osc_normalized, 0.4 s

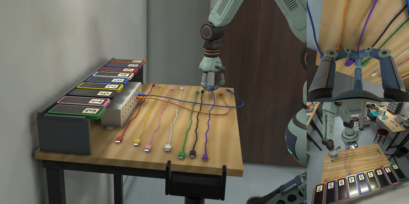R 326 -260 27, 0 -5 -100, 100 -1 0, 0, tips 0 -7 132, 8 4 133, -5 4 133. Base. Camera 321 1302 474, 15 -94 -31, -99 -16 1

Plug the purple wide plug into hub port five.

[0.015, -0.002, 0.013, 0.000, 0.000, 0.014, 1.00, 0.000, 0.013, -0.007, -0.015, -0.007, -0.012, 0.015, -0.009, -0.013, 0.000, 0.000, 0.000]
